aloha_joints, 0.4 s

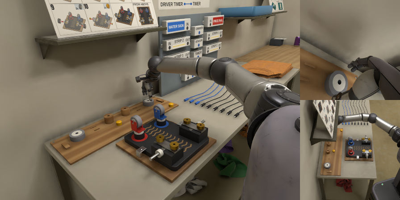R joints 102 67 71 56 -106 -57 42, 562 -554 46, 0 0 -100, 70 -71 0, 67, tips 12 0 105, 20 79 105, 6 79 105, -8 34 55. Torso joints 702. Base. Camera 154 268 426, 40 -82 -40, -91 -42 -5
[1.783, 1.166, 1.248, 0.981, -1.846, -0.991, 0.725, 0.83, 0.012, 0.000, 0.105, 0.020, 0.079, 0.105, 0.006, 0.079, 0.105, -0.008, 0.034, 0.055, 0.702, 0.000, 0.000, 0.000]

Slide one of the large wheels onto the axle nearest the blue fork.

[1.766, 1.172, 1.239, 0.992, -1.846, -0.968, 0.736, 0.83, 0.012, 0.000, 0.105, 0.020, 0.079, 0.105, 0.006, 0.079, 0.105, -0.008, 0.034, 0.055, 0.702, 0.000, 0.000, 0.000]
